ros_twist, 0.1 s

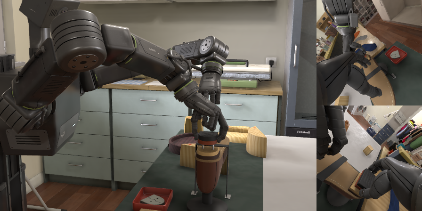R 533 -159 1059, 1 0 -100, 98 -19 1, 44, tips 12 11 105, 21 67 106, 5 67 105, -9 36 47, -18 35 43. L 531 -16 1090, 0 0 -100, 20 98 0, 65, tips 12 0 104, 20 -78 105, 5 -78 105, -8 -34 56, -18 -32 50. Base. Camera 462 -1117 1329, -6 98 -19, 100 6 0

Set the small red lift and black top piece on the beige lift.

right_twist: {linear: {x: 0.004, y: 0.003, z: -0.024}, angular: {x: 0.00, y: 0.00, z: 0.00}}
right_gripper: {position: 0.029}
right_thumb: {thumb_x: 0.000, thumb_y: 0.000, thumb_z: 0.000}
right_index: {index_x: 0.000, index_y: 0.000, index_z: 0.000}
right_middle: {middle_x: 0.000, middle_y: 0.000, middle_z: 0.000}
right_ring: {ring_x: 0.000, ring_y: 0.000, ring_z: 0.000}
right_little: {little_x: 0.000, little_y: 0.000, little_z: 0.000}
left_twist: {linear: {x: 0.000, y: 0.000, z: 0.000}, angular: {x: 0.00, y: 0.00, z: 0.00}}
left_gripper: {position: 0.066}
left_thumb: {thumb_x: 0.000, thumb_y: 0.000, thumb_z: 0.000}
left_index: {index_x: 0.000, index_y: 0.000, index_z: 0.000}
left_middle: {middle_x: 0.000, middle_y: 0.000, middle_z: 0.000}
left_ring: {ring_x: 0.000, ring_y: 0.000, ring_z: 0.000}
left_little: {little_x: 0.000, little_y: 0.000, little_z: 0.000}
cmd_vel: {linear: {x: 0.000, y: 0.000}, angular: {z: 0.00}}
